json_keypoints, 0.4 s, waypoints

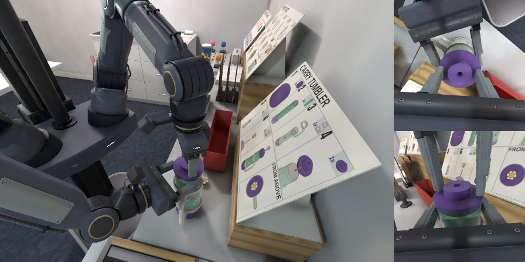R 555 78 990, 26 96 -14, 97 -26 0, 73. L 557 80 1032, 0 0 -100, -81 59 0, 58. Base. Camera 744 -155 1388, -44 63 -64, 80 60 3
{"right": {"points": [524.2, -36.4, 1006.5, 510.0, 90.6, 990.2, 600.1, 66.3, 990.1]}, "left": {"points": [556.8, 79.8, 1151.8, 525.1, 103.2, 1031.9, 588.2, 57.4, 1031.6]}, "base": [0.0, 0.0, 0.000]}

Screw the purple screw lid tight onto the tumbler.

{"right": {"points": [524.2, -36.3, 1006.8, 514.1, 89.2, 989.7, 594.9, 67.9, 990.0]}, "left": {"points": [556.8, 79.9, 1151.7, 518.2, 71.5, 1031.9, 594.2, 88.8, 1031.5]}, "base": [0.0, -0.3, 0.000]}
